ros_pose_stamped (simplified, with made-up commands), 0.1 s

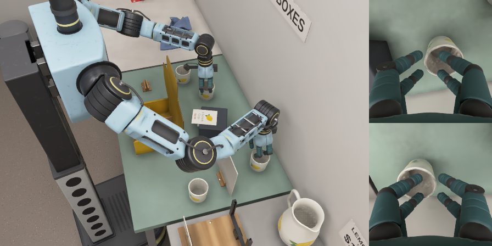R 555 -317 79, 9 2 -100, 20 98 3, 24, tips 19 -20 131, 19 20 131, -19 20 131, -19 -20 131. L 537 58 80, 5 -7 -100, 52 85 -3, 24, tips 19 20 131, 19 -20 131, -19 -20 131, -19 20 131. Base. Camera -5 -832 1107, 28 57 -78, 90 -44 0
right_pose: {position: {x: 0.5552, y: -0.3172, z: 0.0793}, orientation: {x: 0.099, y: 0.994, z: 0.012, w: 0.042}}
right_gripper: {position: 0.0239}
right_thumb: {thumb_x: 0.0186, thumb_y: -0.0200, thumb_z: 0.1305}
right_index: {index_x: 0.0186, index_y: 0.0201, index_z: 0.1309}
right_middle: {middle_x: -0.0186, middle_y: 0.0199, middle_z: 0.1308}
right_ring: {ring_x: -0.0186, ring_y: -0.0202, ring_z: 0.1307}
left_pose: {position: {x: 0.5374, y: 0.0581, z: 0.0796}, orientation: {x: 0.271, y: 0.962, z: -0.026, w: 0.036}}
left_gripper: {position: 0.0236}
left_thumb: {thumb_x: 0.0185, thumb_y: 0.0200, thumb_z: 0.1308}
left_index: {index_x: 0.0186, index_y: -0.0198, index_z: 0.1309}
left_middle: {middle_x: -0.0186, middle_y: -0.0201, middle_z: 0.1309}
left_ring: {ring_x: -0.0186, ring_y: 0.0203, ring_z: 0.1311}
base: {forward: 0.0000, left: 0.0000, turn_left: 0.000}

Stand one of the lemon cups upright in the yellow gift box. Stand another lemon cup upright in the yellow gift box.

right_pose: {position: {x: 0.5555, y: -0.3175, z: 0.0673}, orientation: {x: 0.099, y: 0.994, z: 0.012, w: 0.044}}
right_gripper: {position: 0.0237}
right_thumb: {thumb_x: 0.0186, thumb_y: -0.0198, thumb_z: 0.1305}
right_index: {index_x: 0.0186, index_y: 0.0193, index_z: 0.1308}
right_middle: {middle_x: -0.0186, middle_y: 0.0196, middle_z: 0.1308}
right_ring: {ring_x: -0.0186, ring_y: -0.0194, ring_z: 0.1306}
left_pose: {position: {x: 0.5368, y: 0.0582, z: 0.0670}, orientation: {x: 0.271, y: 0.961, z: -0.026, w: 0.037}}
left_gripper: {position: 0.0239}
left_thumb: {thumb_x: 0.0185, thumb_y: 0.0198, thumb_z: 0.1306}
left_index: {index_x: 0.0186, index_y: -0.0199, index_z: 0.1308}
left_middle: {middle_x: -0.0186, middle_y: -0.0202, middle_z: 0.1309}
left_ring: {ring_x: -0.0186, ring_y: 0.0203, ring_z: 0.1310}
base: {forward: -0.0001, left: 0.0001, turn_left: 0.000}
